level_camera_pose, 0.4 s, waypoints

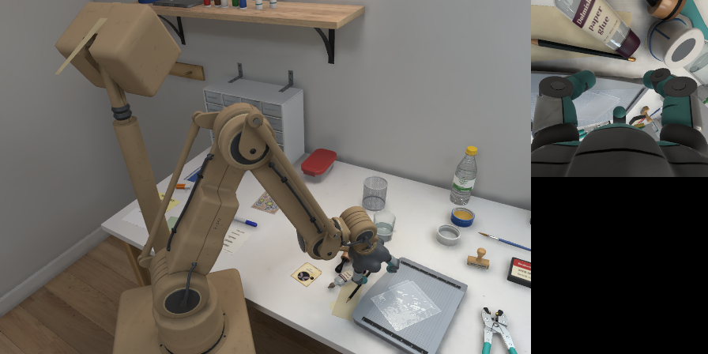R 235 845 763, 30 92 24, 71 -38 59, 70, tips 0 -45 120, 39 23 120, -39 23 120. Camera 917, -4 56 82, 100 8 0
R559711441530592524571462559070t500500500i500500500m500500500

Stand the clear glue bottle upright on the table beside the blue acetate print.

R545711440511599510571485569051t500510498i490494498m511494498
